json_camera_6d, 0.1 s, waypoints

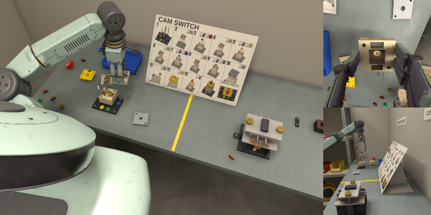R -156 -128 963, -2 59 81, -12 80 -59, 58. Base. Camera 885, 2 -59 -80
{"arm": {"position": [-0.156, -0.128, 0.963], "rotation": [0.992, 0.109, -0.059, -0.123, 0.799, -0.589], "gripper": 0.058}, "base": [0.000, 0.000, 0.000]}

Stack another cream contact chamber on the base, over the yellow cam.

{"arm": {"position": [-0.212, -0.142, 0.957], "rotation": [0.956, 0.253, -0.151, -0.293, 0.765, -0.573], "gripper": 0.054}, "base": [0.000, 0.000, 0.000]}
